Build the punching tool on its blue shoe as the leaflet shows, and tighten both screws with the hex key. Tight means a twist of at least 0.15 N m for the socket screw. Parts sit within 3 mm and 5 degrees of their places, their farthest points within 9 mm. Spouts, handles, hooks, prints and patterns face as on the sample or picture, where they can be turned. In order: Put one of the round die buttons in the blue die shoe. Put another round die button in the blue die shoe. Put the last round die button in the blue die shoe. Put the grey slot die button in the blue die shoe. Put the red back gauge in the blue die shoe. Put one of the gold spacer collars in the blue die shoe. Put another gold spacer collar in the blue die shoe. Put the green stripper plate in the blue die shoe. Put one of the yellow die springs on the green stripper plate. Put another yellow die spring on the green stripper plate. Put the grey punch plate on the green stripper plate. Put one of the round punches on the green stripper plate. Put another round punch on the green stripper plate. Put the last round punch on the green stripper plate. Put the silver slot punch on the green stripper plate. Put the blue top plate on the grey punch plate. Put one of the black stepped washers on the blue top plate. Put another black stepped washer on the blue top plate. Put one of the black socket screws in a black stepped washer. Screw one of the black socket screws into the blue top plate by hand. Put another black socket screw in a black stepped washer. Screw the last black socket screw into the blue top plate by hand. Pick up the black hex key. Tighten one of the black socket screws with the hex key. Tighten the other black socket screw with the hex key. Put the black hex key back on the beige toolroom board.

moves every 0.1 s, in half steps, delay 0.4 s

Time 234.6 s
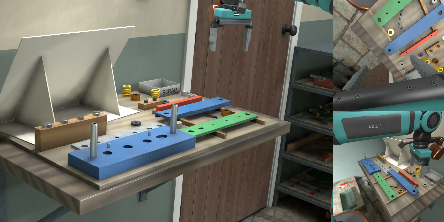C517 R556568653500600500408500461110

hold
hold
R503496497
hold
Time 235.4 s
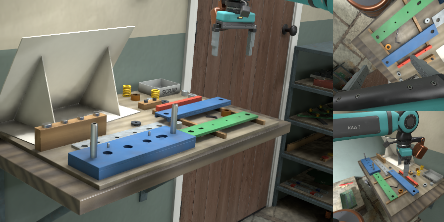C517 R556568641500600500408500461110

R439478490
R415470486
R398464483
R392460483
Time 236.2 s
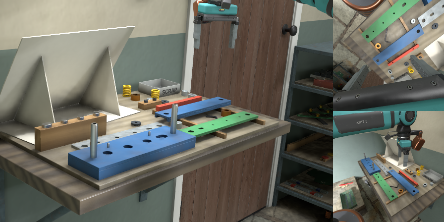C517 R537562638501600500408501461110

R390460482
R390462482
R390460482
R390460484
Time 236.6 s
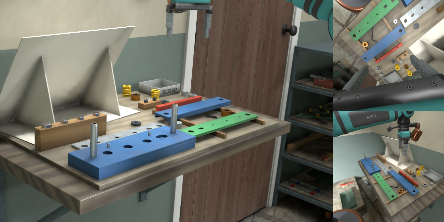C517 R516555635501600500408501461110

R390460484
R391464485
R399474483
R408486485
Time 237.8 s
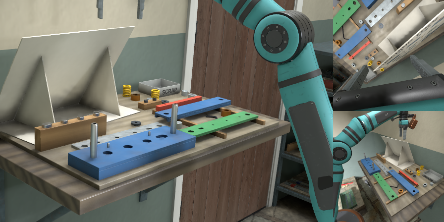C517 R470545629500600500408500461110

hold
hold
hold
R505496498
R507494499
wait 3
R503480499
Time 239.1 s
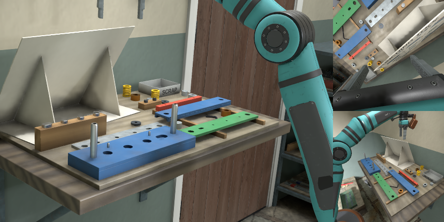C517 R470544629500600500408500461110

R563528466500484500460
R581560457500480500460
R585574454502480501460
R582584457502480501460
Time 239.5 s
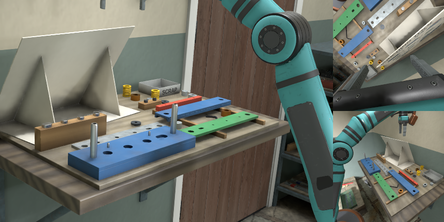C517 R473538627500600500409500459110

R582586457500480500469
R583584457500480500500
R585584455500480500500
R584582454500480500500
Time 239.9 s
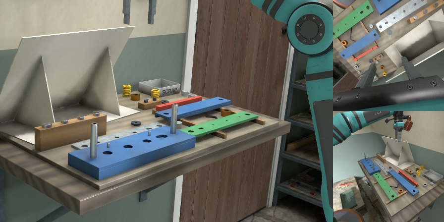C517 R488551619500600500415500447047

R584584456500480500500
R577588460500480500500
R568596464500482500500
R553606473500488500500
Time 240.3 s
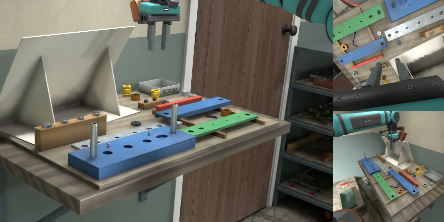C517 R503568611500600500423500437036

R537612480500492500500
R520612489
R510602493
R504578499
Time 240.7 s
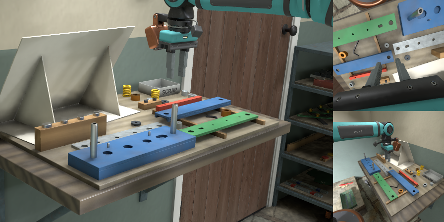C517 R516586605500600500430500428036

R503550500
R501522499
R503506497
hold
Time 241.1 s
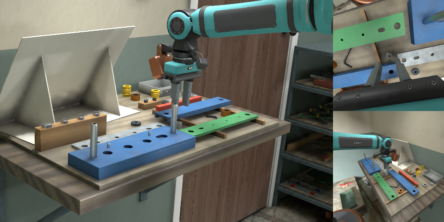C517 R518605603501600500432500427036

hold
hold
R501506499
R500514497501498501500
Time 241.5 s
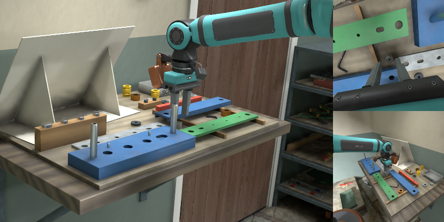C517 R518608603501600500432500427036

R499524496
R499526496
R500524497499500501500
R501518499
hold
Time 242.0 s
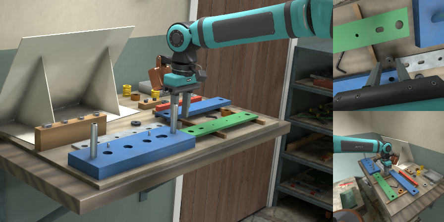C517 R518611603500600500432500427036

R503502497
hold
R501498499500500500464
hold
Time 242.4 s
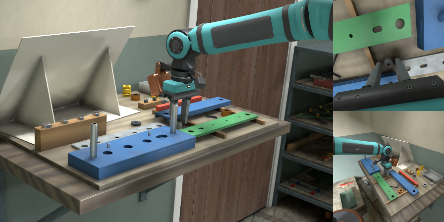C517 R518615603500600500432500427036

hold
hold
hold
hold
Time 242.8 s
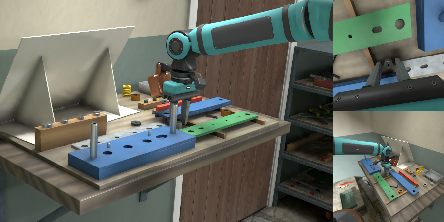C517 R517615603500600500432500427021

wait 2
R503482497
R499464493500502500500
R487446471500512500500
R472440447500524500500
R458450426500534500500
R453468415500540500500
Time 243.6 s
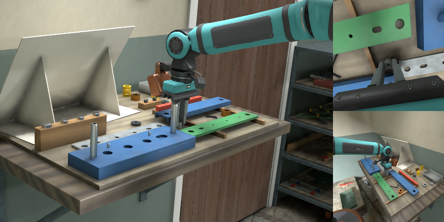C517 R517613602500600500432500427021

R450484409500542500500
R448490408499542502500
R448490409499542502500
R449490409499542502500
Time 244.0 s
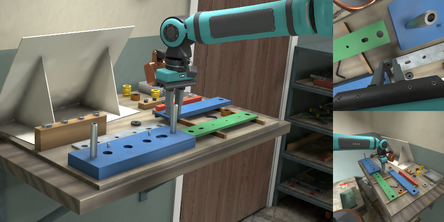C517 R511604591500600500419500441021

R451490410500542500500
R450492409498542499500
R450492408498542499500
R450492409498542502500
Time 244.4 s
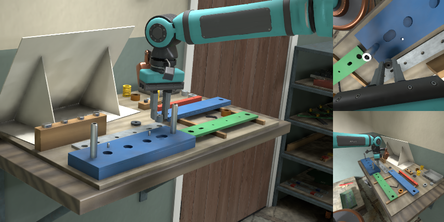C517 R501603574500600501406500465021

R449490409500542502500
R449490410500544502500
R449490409500542500500
R450494409498542500500
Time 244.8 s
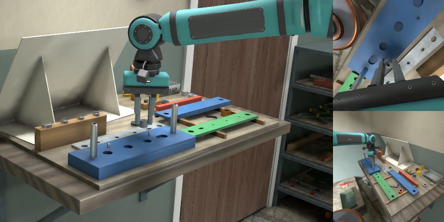C517 R491602557500600501400500492021

R452502413498540500500
R456510421498538500500
R470520444498526501500
R483522468498514501500
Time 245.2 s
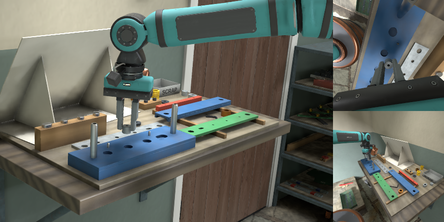C517 R481601540500600501402500519021

R497514486
R500506496500502500500
hold
hold
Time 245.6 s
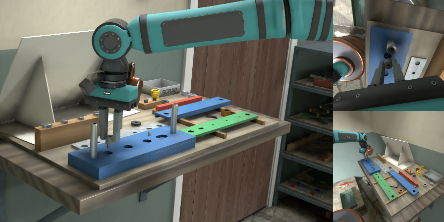C517 R474604529500600500407500537021

hold
R503504497
R503510497
R503514497501500502500
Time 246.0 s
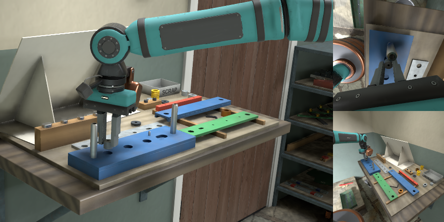C517 R474605529500600500407500538021

R503514497
R503510497
R502508499500500500510
R502504499500500500509
hold
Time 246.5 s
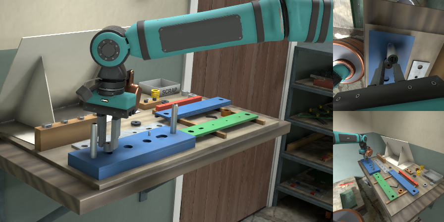C517 R474607528500600500407500538021

hold
hold
R502488499
R502480499
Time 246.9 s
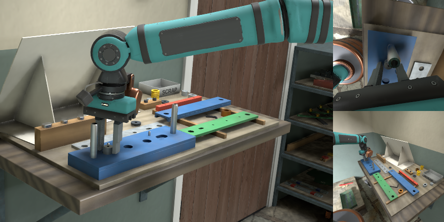C517 R474609528500600500407500538030

R504474498
R504476498
R504484498
hold
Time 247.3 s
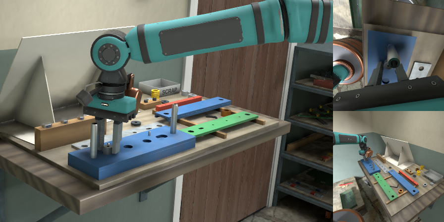C517 R474608528500600500407499538030

hold
R502496499500500500470
hold
hold
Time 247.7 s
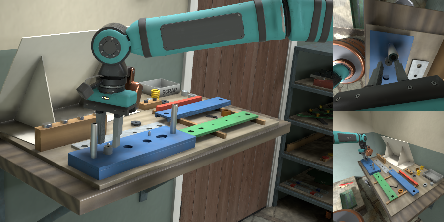C517 R474605528500600500407499538030

hold
R502500499
R502504499
R502510499
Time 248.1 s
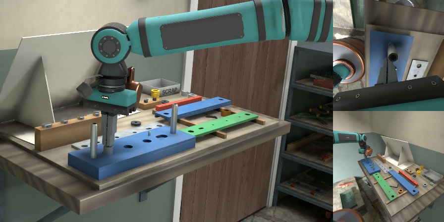C517 R474605528500600500407500538000

R504514498
R504518498
R504522498
R504524498
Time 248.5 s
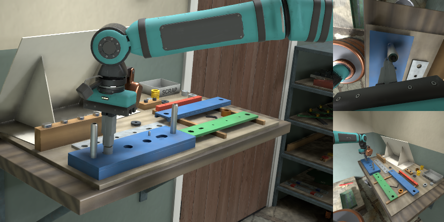C517 R474606528500600500407500538000

hold
R504518498
hold
hold
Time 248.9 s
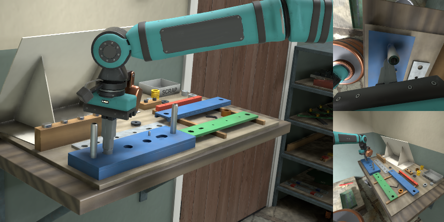C517 R474607528499600500407499538000

R504502498
R504482500
R506452504
R512426514500496500500
R529432544500490500500
R546456576500482500536
R559482599500478500500
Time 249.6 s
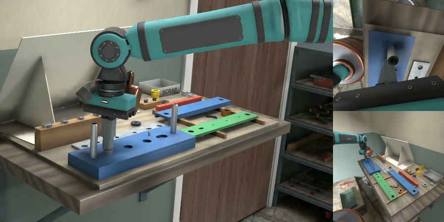C517 R474605528500600500407500538000

R564496607500476500500
R566504608500476500500
R566504609502476499500
R563506611502476500500
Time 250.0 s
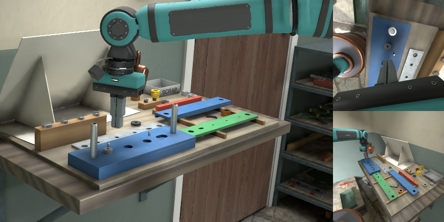C517 R481596540500600500404500529023

R559504613502476500500
R555506616502476500500
R548506618502476500500
R539506620502474500500
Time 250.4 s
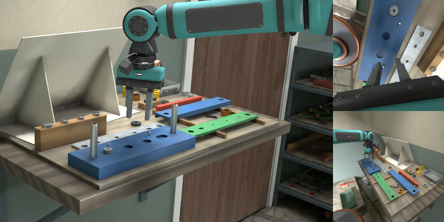C517 R493597561500600500401500514036

R533506623502474500500
R524506624502474500500
R516506627502474500500
R507506627502474500500
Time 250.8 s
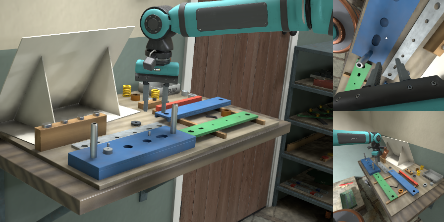C517 R501598582500600499400500498036

R500506627502476500500
R492506627502476500500
R487506626502476500500
R481506625502476501500
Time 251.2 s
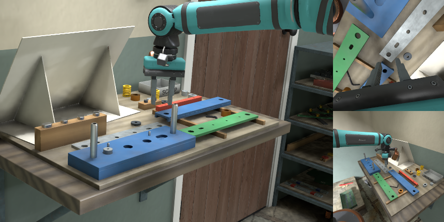C517 R504600606500600499402500481036

R478504623502476501500
R478504622500476500500
R479508621500476500500
R480516614502478501500
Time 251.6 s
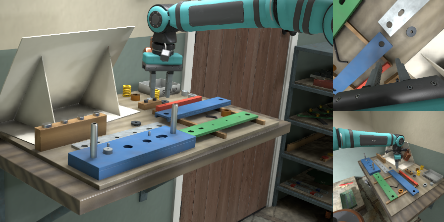C517 R502601629500600500406499466036

R482524598502480501500
R489528567
R495526536502494501500
R501516514
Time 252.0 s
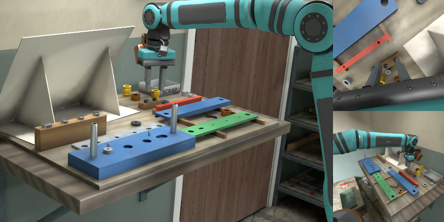C517 R497603652500600499412499452036

hold
R503500499
hold
hold
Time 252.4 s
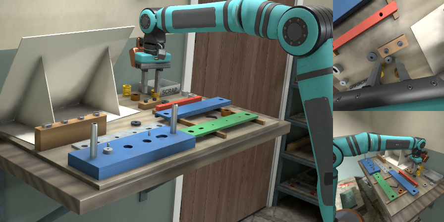C517 R495608661499600500415499447036

hold
R501504498
R501512498
R501522498
R502526497
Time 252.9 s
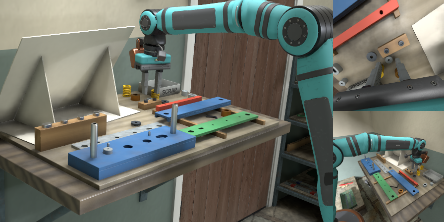C517 R496609661499600500415499447036

R501524498
R503518499
hold
hold
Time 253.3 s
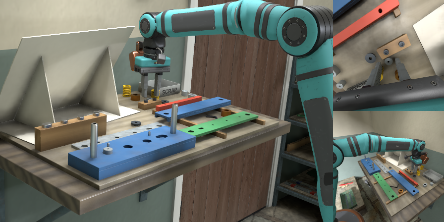C517 R495613661499600500415499447036

hold
R501498498500498500464
hold
hold
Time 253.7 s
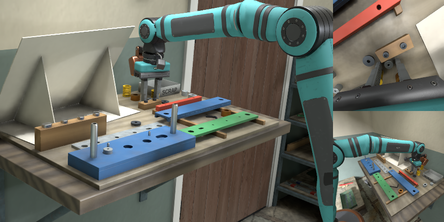C517 R495615661499600500415499447036

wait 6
R501498498
hold
hold
R503480499
R503458499
R504422498
R508396491
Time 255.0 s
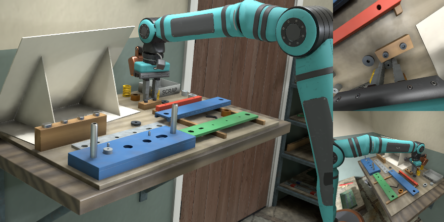C517 R495615661499600500416500446021

R519388470
R535398444
R552434417500498500500
R561468399
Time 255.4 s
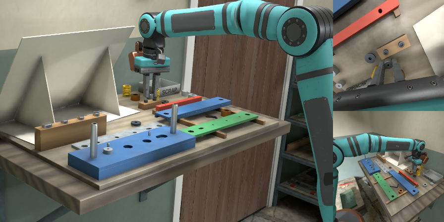C517 R495607661499600500416499446021

R560496387498498499500
R552504379498498499500
R535508375498496499500
R519508372500496500500
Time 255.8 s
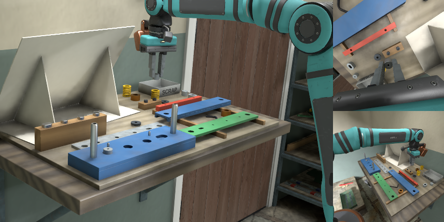C517 R502591650499600500416500446021

R502508370
R489508370500498500500
R479508370
R473508373497496501500
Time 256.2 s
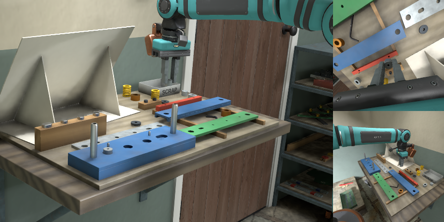C517 R510592627500600500417500444021

R468508374
R463508375499496502500
R458508375
R456506376499496502500
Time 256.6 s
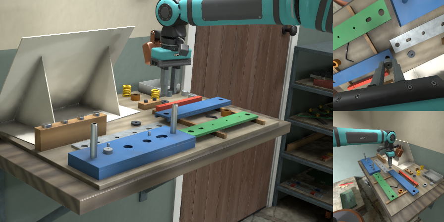C517 R508594603500600501418501443021

R454506376
R454508375
R454508377498498499500
R453510378
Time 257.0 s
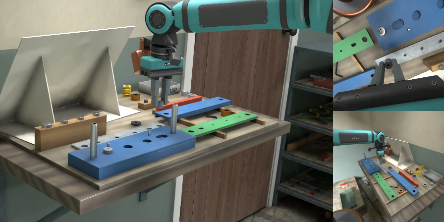C517 R501596580500600501419500441021

R456516385499496502500
R462524397
R476528429499498502500
R485528461
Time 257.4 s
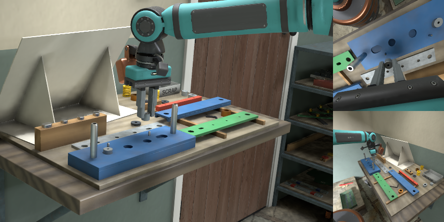C517 R492598558500600501420501440021

R494518485
hold
R501500498
hold
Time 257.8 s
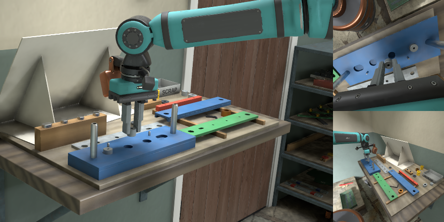C517 R486603541500600501421500439021

hold
hold
R503504500
R503510500
R501514498
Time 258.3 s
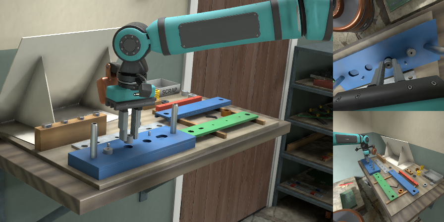C517 R485605540500600500421500439021

R501514498
R501510498
R503508500500500500510
R503504500500500500509
